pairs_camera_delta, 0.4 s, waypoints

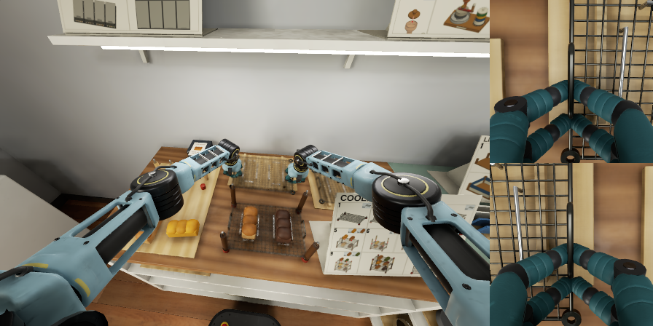R 233 73 788, 4 44 90, 99 8 -9, 0, tips 19 -3 129, 19 2 129, -19 6 130, -19 -5 130. L -55 47 817, 4 44 90, 99 9 -9, 0, tips 19 2 130, 19 -4 129, -19 -6 130, -19 6 130. Base. Head 6 44. Camera 1514, 0 -72 -70

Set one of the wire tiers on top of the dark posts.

R: position x=+1 y=-47 z=-54 rotation rx=-0.9 ry=+0.4 rz=-0.3 thumb thumb_x=+0 thumb_y=+5 thumb_z=-3 index index_x=+0 index_y=-7 index_z=-4 middle middle_x=+0 middle_y=-14 middle_z=-7 ring ring_x=+0 ring_y=+13 ring_z=-7 | L: position x=-1 y=-47 z=-56 rotation rx=-0.4 ry=+0.0 rz=+0.0 thumb thumb_x=+0 thumb_y=-5 thumb_z=-2 index index_x=+0 index_y=+7 index_z=-3 middle middle_x=+0 middle_y=+9 middle_z=-4 ring ring_x=+0 ring_y=-9 ring_z=-4 | base forward=+0 left=+0 turn_left=+0.0 | head pan=-0.1 tilt=+0.0
